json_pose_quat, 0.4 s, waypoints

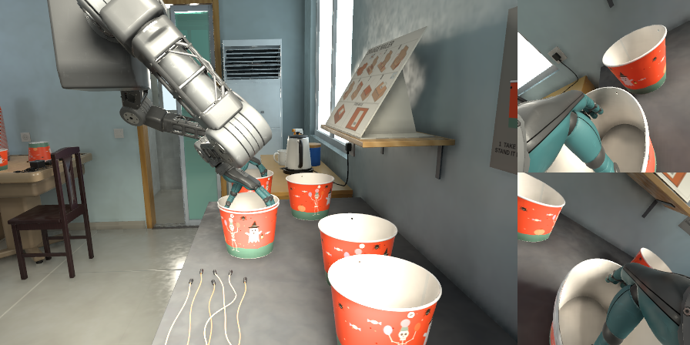R 336 13 118, 0 0 -100, 90 -43 0, 96, tips 12 -24 118, 23 116 120, 5 125 121, -15 123 115. L 441 379 112, 0 0 -100, -99 -11 0, 96, tips 15 13 123, 21 -106 124, 4 -107 125, -13 -107 121. Base. Camera 101 -958 453, 26 94 -21, 96 -27 -2
{"right": {"position": [0.336, 0.013, 0.118], "rotation": [0.001, -0.846, -0.534, -0.002], "gripper": 0.096, "thumb": [0.012, -0.024, 0.118], "index": [0.023, 0.116, 0.120], "middle": [0.005, 0.125, 0.121], "ring": [-0.015, 0.123, 0.115]}, "left": {"position": [0.441, 0.379, 0.112], "rotation": [0.003, -0.744, 0.668, 0.001], "gripper": 0.096, "thumb": [0.015, 0.013, 0.123], "index": [0.021, -0.106, 0.124], "middle": [0.004, -0.107, 0.125], "ring": [-0.013, -0.107, 0.121]}, "base": [0.000, 0.000, 0.000]}

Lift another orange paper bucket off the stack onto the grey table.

{"right": {"position": [0.336, 0.013, 0.121], "rotation": [-0.001, -0.846, -0.534, -0.003], "thumb": [0.017, -0.030, 0.115], "index": [0.023, 0.117, 0.120], "middle": [0.004, 0.132, 0.117], "ring": [-0.016, 0.129, 0.111]}, "left": {"position": [0.441, 0.378, 0.112], "thumb": [0.014, 0.014, 0.122], "index": [0.021, -0.107, 0.124]}}
